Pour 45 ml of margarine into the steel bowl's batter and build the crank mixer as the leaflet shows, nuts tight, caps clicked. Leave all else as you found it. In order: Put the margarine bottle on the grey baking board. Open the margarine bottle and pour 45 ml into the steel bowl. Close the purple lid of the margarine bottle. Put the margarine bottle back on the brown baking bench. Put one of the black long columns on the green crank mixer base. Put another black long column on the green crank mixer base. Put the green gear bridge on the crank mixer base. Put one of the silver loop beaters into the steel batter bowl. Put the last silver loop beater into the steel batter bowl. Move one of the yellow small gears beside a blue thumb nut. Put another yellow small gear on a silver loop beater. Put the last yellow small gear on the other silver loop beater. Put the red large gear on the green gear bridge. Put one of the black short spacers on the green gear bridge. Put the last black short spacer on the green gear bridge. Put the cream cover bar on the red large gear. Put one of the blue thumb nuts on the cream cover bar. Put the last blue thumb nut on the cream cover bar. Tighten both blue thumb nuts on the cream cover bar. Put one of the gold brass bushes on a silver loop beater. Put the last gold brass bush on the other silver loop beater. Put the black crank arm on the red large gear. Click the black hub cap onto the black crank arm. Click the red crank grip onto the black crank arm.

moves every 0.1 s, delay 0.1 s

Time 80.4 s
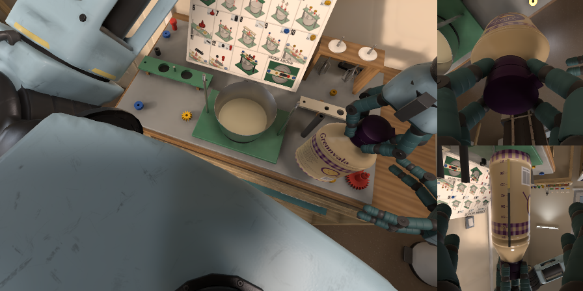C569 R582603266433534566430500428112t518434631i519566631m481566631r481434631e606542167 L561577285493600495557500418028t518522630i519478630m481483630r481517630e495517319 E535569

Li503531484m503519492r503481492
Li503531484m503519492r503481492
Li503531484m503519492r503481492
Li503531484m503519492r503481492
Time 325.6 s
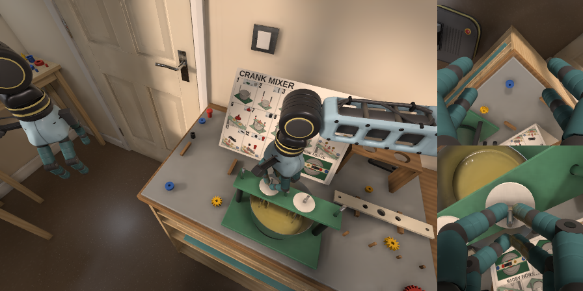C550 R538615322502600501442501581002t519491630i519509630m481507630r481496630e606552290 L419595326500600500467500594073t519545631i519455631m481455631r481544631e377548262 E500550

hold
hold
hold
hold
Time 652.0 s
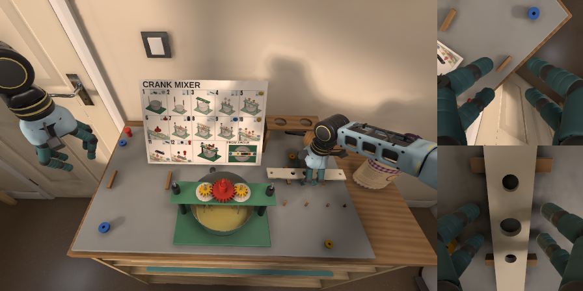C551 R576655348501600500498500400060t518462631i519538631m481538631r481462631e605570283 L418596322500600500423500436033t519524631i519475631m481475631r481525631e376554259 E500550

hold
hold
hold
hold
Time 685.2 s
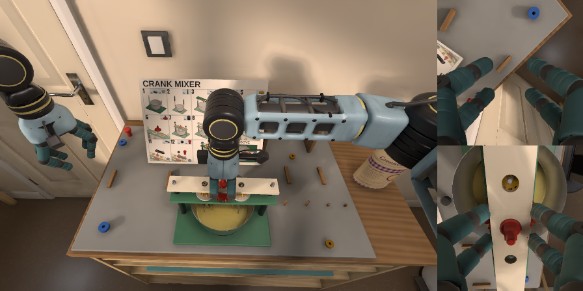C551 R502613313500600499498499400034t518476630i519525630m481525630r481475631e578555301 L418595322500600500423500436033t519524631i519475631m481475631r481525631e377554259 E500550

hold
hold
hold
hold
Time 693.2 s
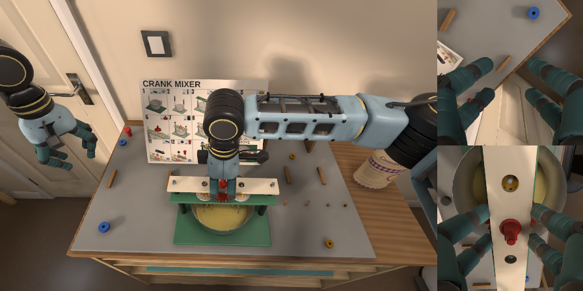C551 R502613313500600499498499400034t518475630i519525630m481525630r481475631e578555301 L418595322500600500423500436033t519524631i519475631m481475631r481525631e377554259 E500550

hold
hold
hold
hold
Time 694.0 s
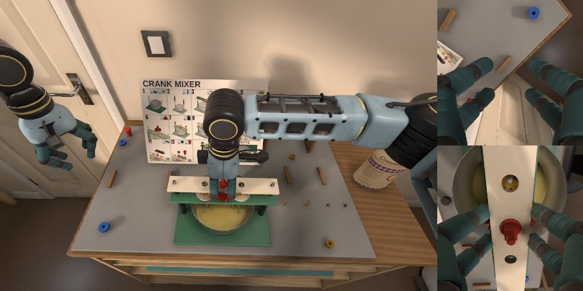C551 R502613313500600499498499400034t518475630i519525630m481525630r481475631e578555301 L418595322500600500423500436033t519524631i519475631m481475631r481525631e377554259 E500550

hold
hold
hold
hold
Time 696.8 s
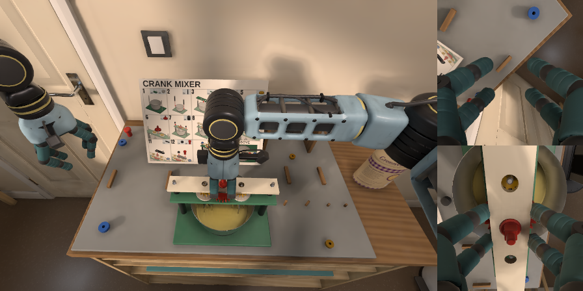C551 R502613313500600499497499400034t518475630i519525630m481525630r481475631e578555301 L418595322500600500423500436033t519524631i519475631m481475631r481525631e377554259 E500550

hold
hold
hold
hold
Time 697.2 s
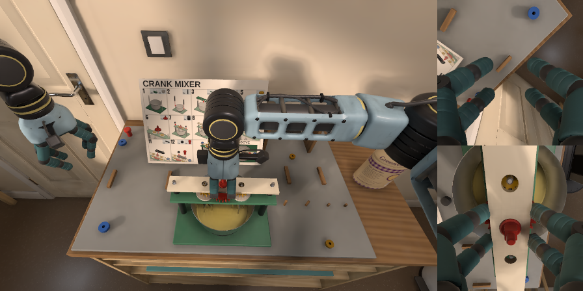C551 R502613313500600499497499400034t518475630i519525630m481525630r481475631e578555301 L418595322500600500423500436033t519524631i519475631m481475631r481525631e377554259 E500550

hold
hold
hold
hold
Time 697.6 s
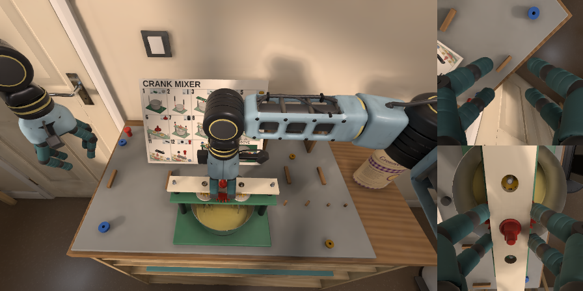C551 R502613313500600499497499400034t518475630i519525630m481525630r481475631e578555301 L418595322500600500423500436033t519524631i519475631m481475631r481525631e377554259 E500550

hold
hold
hold
hold
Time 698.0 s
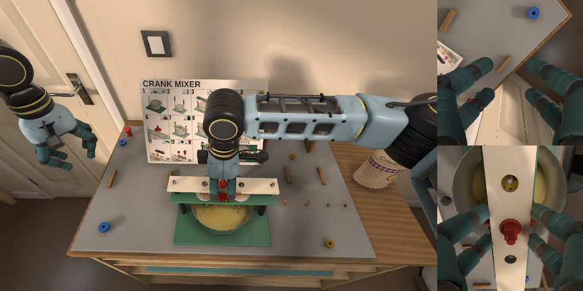C551 R502613313500600499497499400034t518475630i519525630m481525630r481475631e578555301 L418595322500600500423500436033t519524631i519475631m481475631r481525631e377554259 E500550

hold
hold
hold
hold
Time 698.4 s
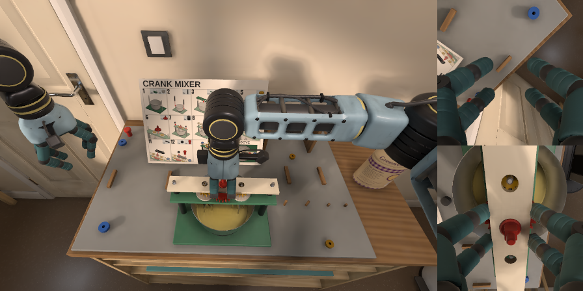C551 R502613313500600499497499400034t518475630i519525630m481525630r481475631e578555301 L418595322500600500423500436033t519524631i519475631m481475631r481525631e377554259 E500550

hold
hold
hold
hold
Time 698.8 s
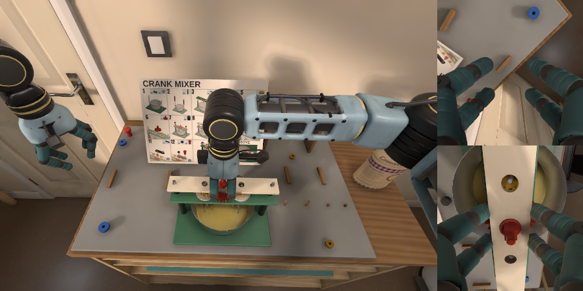C551 R502613313500600499497499400034t518475630i519525630m481525630r481475631e578555301 L418595322500600500423500436033t519524631i519475631m481475631r481525631e377554259 E500550

hold
hold
hold
hold
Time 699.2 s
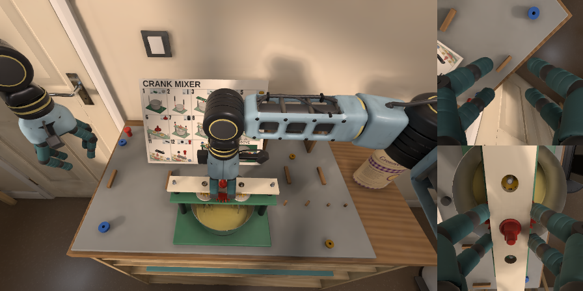C551 R502613313500600499497499400034t518475630i519525630m481525630r481475631e578555301 L418595322500600500423500436033t519524631i519475631m481475631r481525631e377554259 E500550

hold
hold
hold
hold
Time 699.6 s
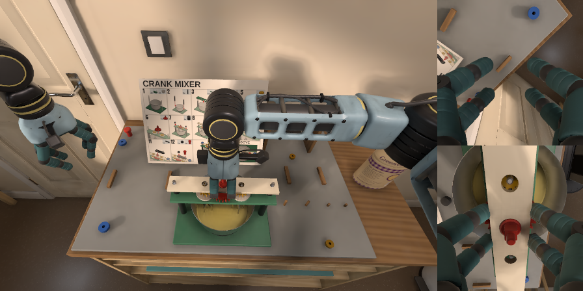C551 R502613313500600499497499400034t518475630i519525630m481525630r481475631e578555301 L418595322500600500423500436033t519524631i519475631m481475631r481525631e377554259 E500550

hold
hold
hold
hold
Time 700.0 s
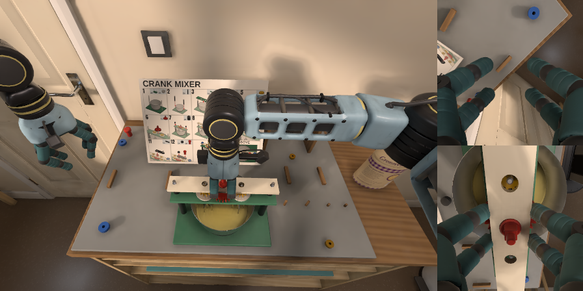C551 R502613313500600499497499400034t518475630i519525630m481525630r481475631e578555301 L418595322500600500423500436033t519524631i519475631m481475631r481525631e377554259 E500550

hold
hold
hold
hold
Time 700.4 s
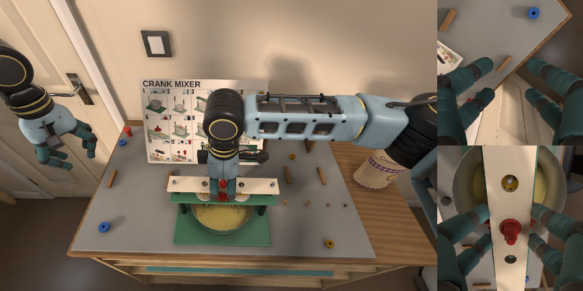C551 R502613313500600499497499400034t518475630i519525630m481525630r481475631e578555301 L418595322500600500423500436033t519524631i519475631m481475631r481525631e377554259 E500550

hold
hold
hold
hold
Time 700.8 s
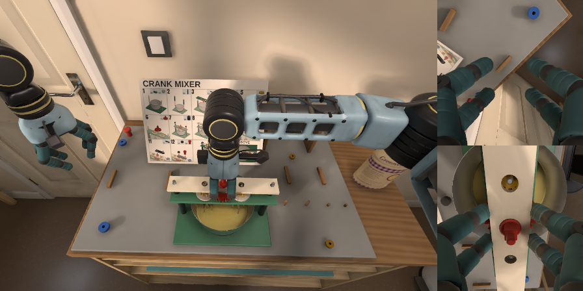C551 R502613313500600499497499400034t518475630i519525630m481525630r481475631e578555301 L418595322500600500423500436033t519524631i519475631m481475631r481525631e377554259 E500550

hold
hold
hold
hold
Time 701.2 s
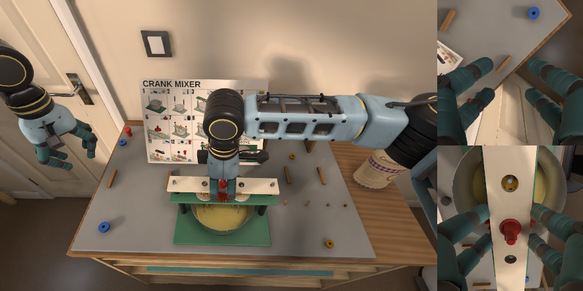C551 R502613313500600499497499400034t518475630i519525630m481525630r481475631e578555301 L418595322500600500423500436033t519524631i519475631m481475631r481525631e377554259 E500550

hold
hold
hold
hold
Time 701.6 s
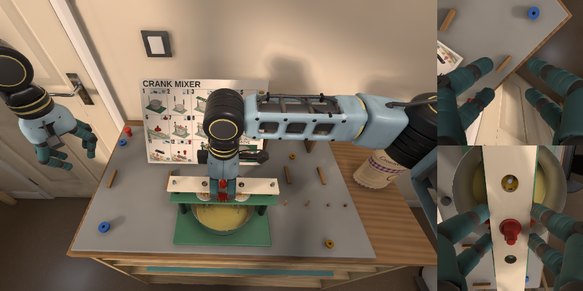C551 R502613313500600499497499400034t518475630i519525630m481525630r481475631e578555301 L418595322500600500423500436033t519524631i519475631m481475631r481525631e377554259 E500550

hold
hold
hold
hold
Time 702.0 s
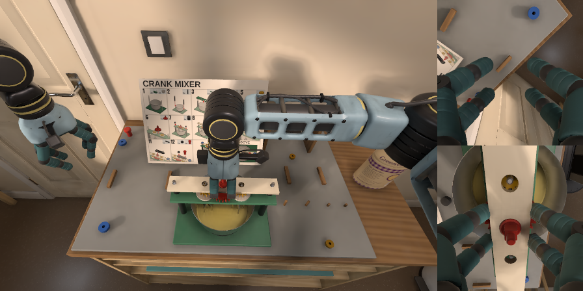C551 R502613313500600499497499400034t518475630i519525630m481525630r481475631e578555301 L418595322500600500423500436033t519524631i519475631m481475631r481525631e377554259 E500550

hold
hold
hold
hold
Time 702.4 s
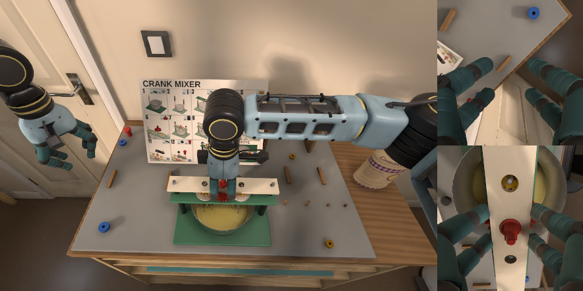C551 R502613313500600499497499400034t518475630i519525630m481525630r481475631e578555301 L418595322500600500423500436033t519524631i519475631m481475631r481525631e377554259 E500550

hold
hold
hold
hold
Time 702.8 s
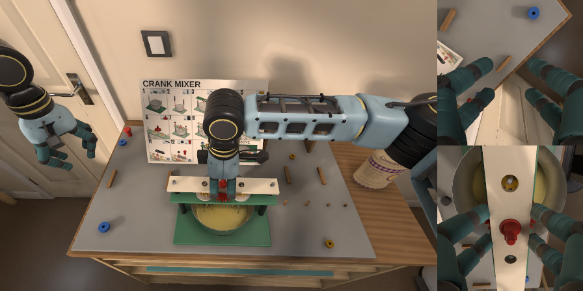C551 R502613313500600499497499400034t518475630i519525630m481525630r481475631e578555301 L418595322500600500423500436033t519524631i519475631m481475631r481525631e377554259 E500550

hold
hold
hold
hold
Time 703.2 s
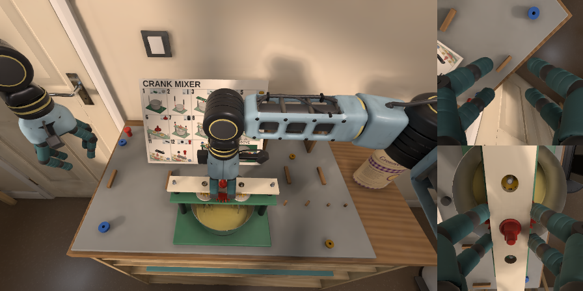C551 R502613313500600499497499400034t518475630i519525630m481525630r481475631e578555301 L418595322500600500423500436033t519524631i519475631m481475631r481525631e377554259 E500550

hold
hold
hold
hold
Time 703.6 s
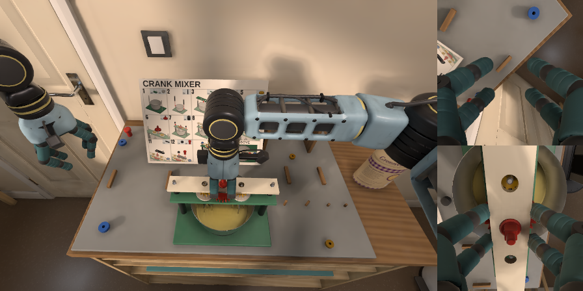C551 R502613313500600499497499400034t518475630i519525630m481525630r481475631e578555301 L418595322500600500423500436033t519524631i519475631m481475631r481525631e377554259 E500550

hold
hold
hold
hold
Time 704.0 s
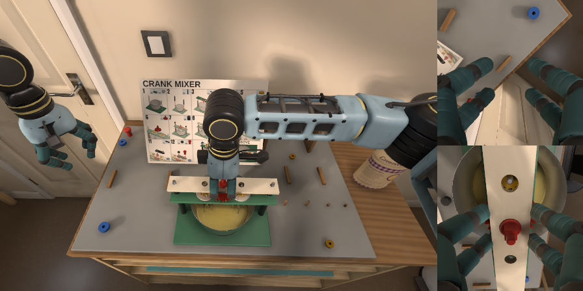C551 R502613313500600499497499400034t518475630i519525630m481525630r481475631e578555301 L418595322500600500423500436033t519524631i519475631m481475631r481525631e377554259 E500550

hold
hold
hold
hold
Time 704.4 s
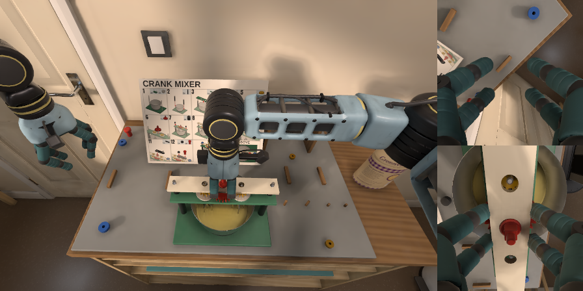C551 R502613313500600499497499400034t518475630i519525630m481525630r481475631e578555301 L418595322500600500423500436033t519524631i519475631m481475631r481525631e377554259 E500550

hold
hold
hold
hold
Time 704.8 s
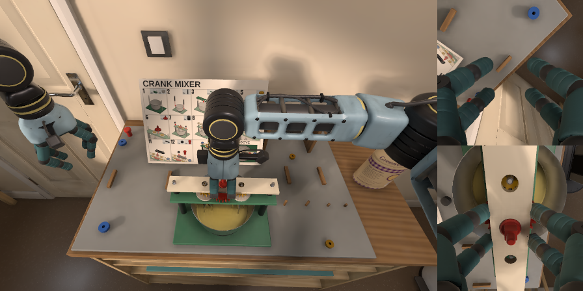C551 R502613313500600499497499400034t518475630i519525630m481525630r481475631e578555301 L418595322500600500423500436033t519524631i519475631m481475631r481525631e377554259 E500550

hold
hold
hold
hold
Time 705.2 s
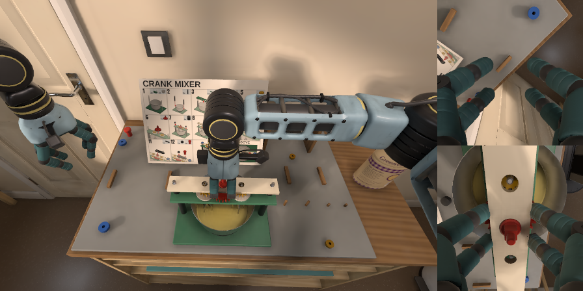C551 R502613313500600499497499400034t518475630i519525630m481525630r481475631e578555301 L418595322500600500423500436033t519524631i519475631m481475631r481525631e377554259 E500550

hold
hold
hold
hold
